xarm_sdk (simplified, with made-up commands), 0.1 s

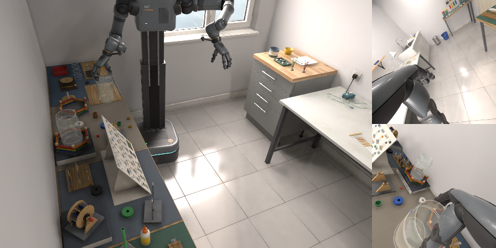R 347 -402 289, -1 0 -100, 57 -82 0, 96, tips 17 -14 122, 29 103 124, 6 102 124, -17 98 121. L 544 341 420, -1 1 -100, -87 -50 0, 96, tips 17 13 122, 29 -106 123, 6 -107 125, -18 -107 121. Base. Camera 2043 -312 1143, -76 23 -61, 25 97 6
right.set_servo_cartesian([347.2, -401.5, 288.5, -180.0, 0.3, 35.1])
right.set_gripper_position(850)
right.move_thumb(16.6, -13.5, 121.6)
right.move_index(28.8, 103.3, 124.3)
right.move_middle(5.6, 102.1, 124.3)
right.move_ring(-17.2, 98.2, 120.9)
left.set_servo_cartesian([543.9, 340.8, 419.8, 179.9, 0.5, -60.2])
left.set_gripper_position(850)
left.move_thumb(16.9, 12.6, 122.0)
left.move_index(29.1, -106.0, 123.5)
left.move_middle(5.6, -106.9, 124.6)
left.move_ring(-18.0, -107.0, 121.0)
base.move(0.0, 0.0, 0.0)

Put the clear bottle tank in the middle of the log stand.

right.set_servo_cartesian([337.5, -454.1, 289.5, -180.0, 0.4, 35.0])
right.set_gripper_position(730)
right.move_thumb(16.7, -1.7, 124.6)
right.move_index(28.9, 97.3, 125.8)
right.move_middle(5.6, 95.4, 124.5)
right.move_ring(-16.4, 94.2, 120.9)
left.set_servo_cartesian([543.9, 339.9, 420.8, 180.0, 0.5, -60.2])
